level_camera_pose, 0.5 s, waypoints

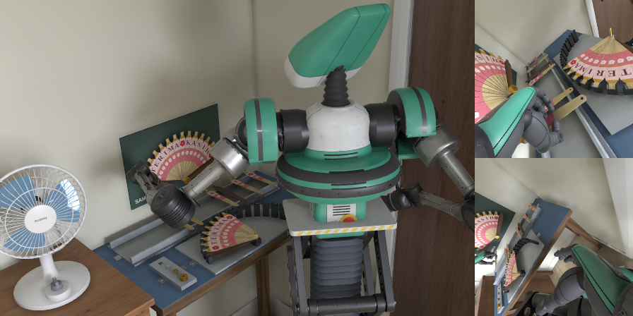R 310 907 1487, -95 23 -20, -5 53 85, 96, tips 15 -12 123, 21 106 124, 4 106 125, -13 107 122, -28 104 102. L -278 937 1589, 0 100 -1, -74 0 -67, 9, tips 18 -29 107, 18 -62 108, 7 -43 69, -10 -41 61, -22 -40 56. Base. Camera 1015, -2 42 91, 100 6 0
R578727622405523480495553585096t500500500i500500500m500500500r500500500l500500500 L430734647500600499426500433009t500500500i500500500m500500500r500500500l500500500 B500500500

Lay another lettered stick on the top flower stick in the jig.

R578727622405523479495553585096 L479733641500600499414500448000t500498498i501505498m500500501l500501500
